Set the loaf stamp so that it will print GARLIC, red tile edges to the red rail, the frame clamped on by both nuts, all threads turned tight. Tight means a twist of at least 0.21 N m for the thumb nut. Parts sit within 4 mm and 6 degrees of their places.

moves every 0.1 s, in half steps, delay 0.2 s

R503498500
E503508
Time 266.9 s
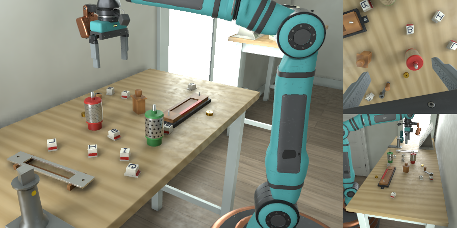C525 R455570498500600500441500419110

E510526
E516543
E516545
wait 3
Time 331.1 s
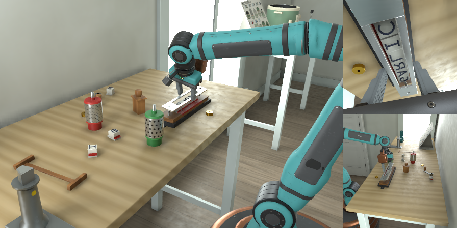C525 R518612537511589543417484554047

R503508498
R503510498
R502510499
R499506498
R497504499499500498500
R498504501495500492500
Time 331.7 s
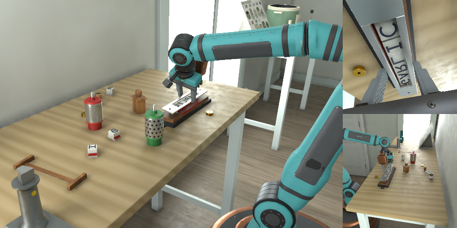C525 R519614537511589543417484554047

R498504501490500485500
R500508500487502480500
R502510499486500478500
R502512499
R502510499495500492500
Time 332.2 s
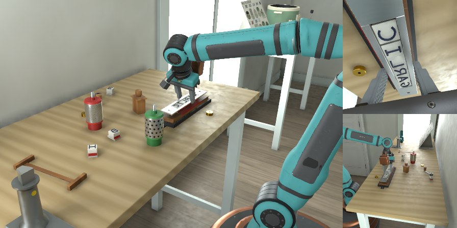C525 R518616537520591537416496555047

R502510499
R502510499
R502508499
R502506499
hold
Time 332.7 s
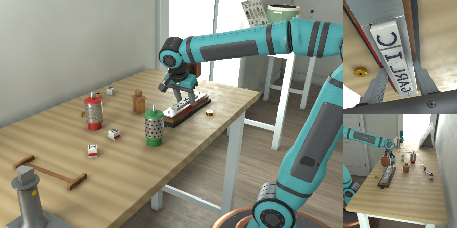C525 R518619537524591535416501555047

hold
hold
R502500499500500500511
hold
hold
hold
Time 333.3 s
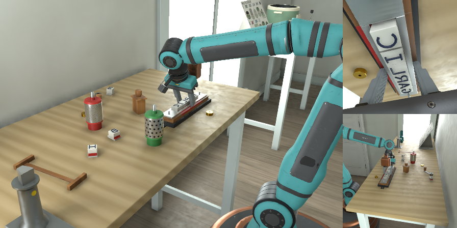C525 R518619537523591535416500555059

R501482497498496501500
R496454498496490505500
R481426496491476515500
R458408493482456528500
R428410488479438535500
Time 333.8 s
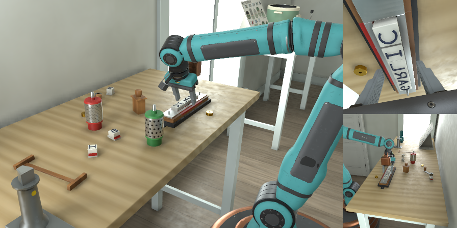C525 R517614537519592534414499550058

R403420486481426534500
R386438484488418530488
R379452483496414524500
R378466484505412517500
R380476485510412512500
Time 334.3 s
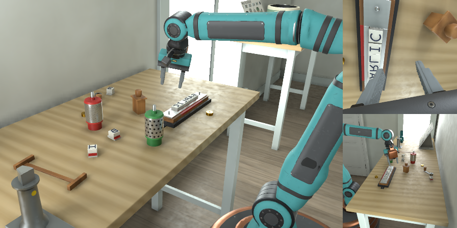C525 R498598534484596523402483503046

R381484484516412506500
R382492485518412500500
R384498484521414495500
R386504484523414492500
R387510483523414489500
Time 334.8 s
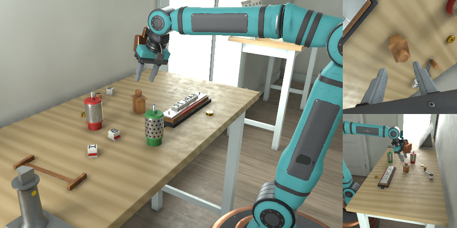C525 R473595531468593517420483443046

R388514483521414489500
R387520483518412490500
R384528482515412493500
R382540481510412498500
R383556477505414503500
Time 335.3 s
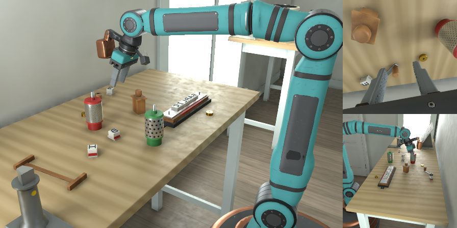C525 R449599528467594510469499405046

R396570477500420508500
R417578479497432514500
R443574485495450514500
R465564488496468512500
R481544493496482507500
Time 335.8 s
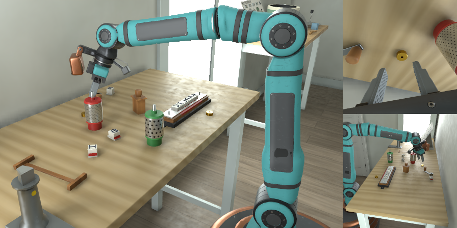C525 R428613524462592492523501403046

R493524496
hold
hold
hold
hold
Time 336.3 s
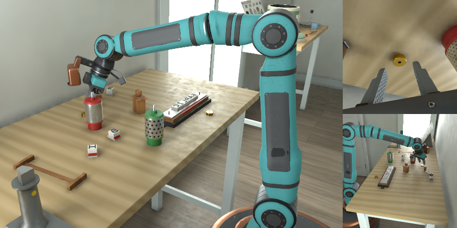C525 R426619523460591487530500405046

R496512499
R490524497
R487532494
R487530494
R491522495
R494514498
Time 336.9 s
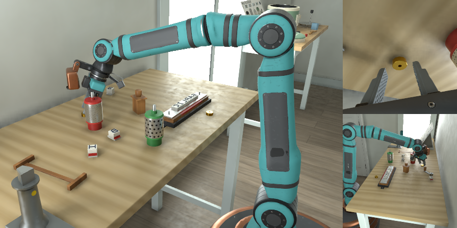C525 R424623522460591487530500405046

R498506499
R501500498500500500474
hold
R503498499
R502498501
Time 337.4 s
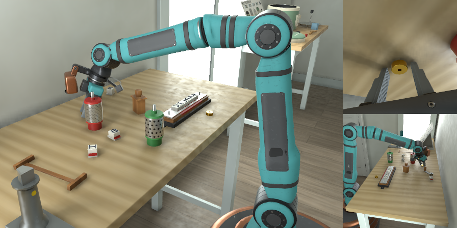C525 R423626522460591487530500405028

R504492501
R506470502503502499500
R515442500507504498500
R543416497515510499500
R577406495521514498500
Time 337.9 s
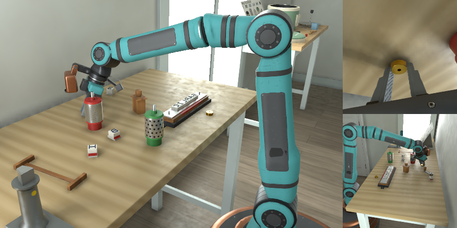C525 R423622522460591489530501404026

R611416491523518499500
R630432488521518498500
R640450485517518498500
R645462484511518498500
R648472482504518499500
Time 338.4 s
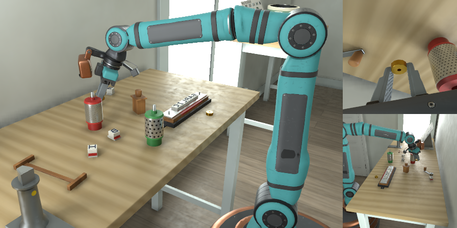C525 R444607520461592506519515403026

R651480480498518500500
R651488476492516501500
R650496474486514502500
R645504474484512505500
R638514475482510505500
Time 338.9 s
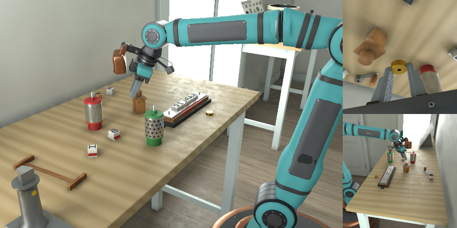C525 R475603516461592510506513401026

R619526478482508505500
R595538483484506505500
R560546489
R532544494494502502500
R512530496
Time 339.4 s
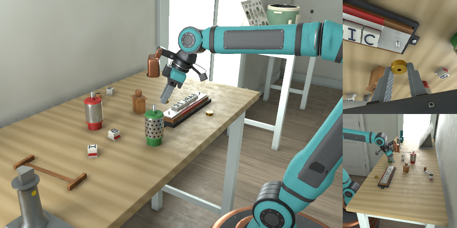C525 R498609512458591501500501400026

R504516498
hold
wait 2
R500500500
R500504500500498500500
R500508500
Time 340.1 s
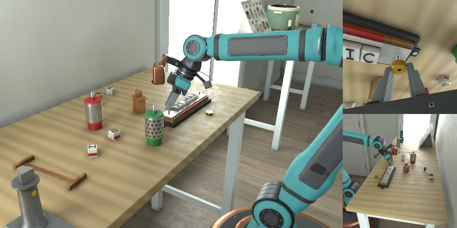C525 R500613511458591500500500400026

R500510498
R500510498
R500512498
R502512500
R502510500
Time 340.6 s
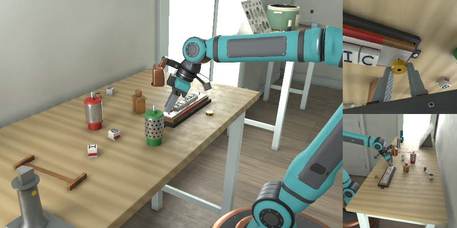C525 R499615511458591500501500400026

R502506500
hold
hold
R500500498500500500510
hold
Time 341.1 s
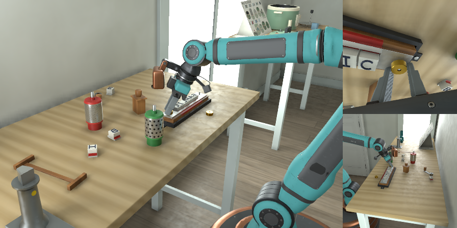C525 R499617511458591500501500400026

hold
R502498500
R502498500500498498500
R502498498500492484500
R502500498502480468500
R504502498505460456500
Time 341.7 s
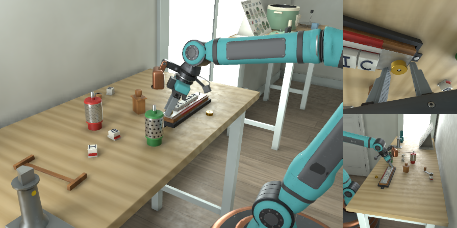C525 R499617511460591499502500400036

R506502498508440452500
R510502499515414451500
R510500500519394455500
R510500501518382470500
R506498501510376485500
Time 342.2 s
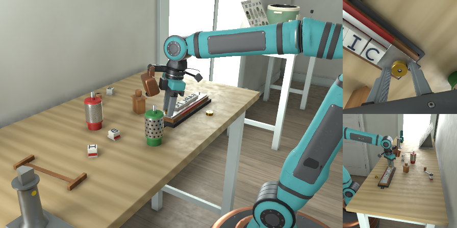C525 R500618511492600497547501412036

R506496499504376495500
R501496499501374499500
R502498499500374500500
R500498500500374500500
R502500500500374500500
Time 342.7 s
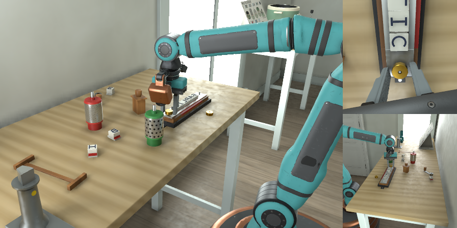C525 R501618511500600500598500482036

R500498498500374500500
R502498498500374500500
R501498498500390500500
R503498499500462500500
R501498498500544500479
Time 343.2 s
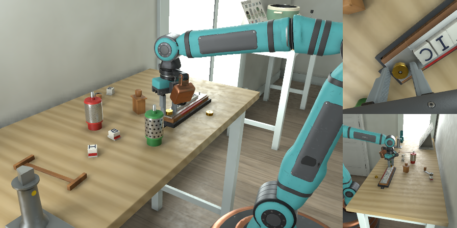C525 R501618511500600499575500566036

R501498499500610500500
R501498498500636500500
R500498500500642500500
R500498500500642500500
R500498500500644500500
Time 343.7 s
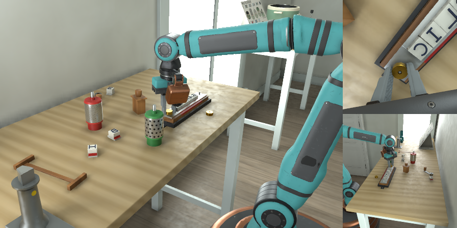C525 R501618511500600499599500511025

R502498500500644500500
R502498499500644500500
R502498499500642500500
R502498499500642500500
R501498498500644500500
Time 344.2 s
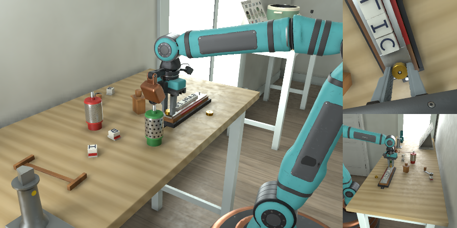C525 R501618511500600500560500420025

R503498499500644500500
R502498499500644500500
R502498498498642500500
R502498500498642500500
R502498499498644501500
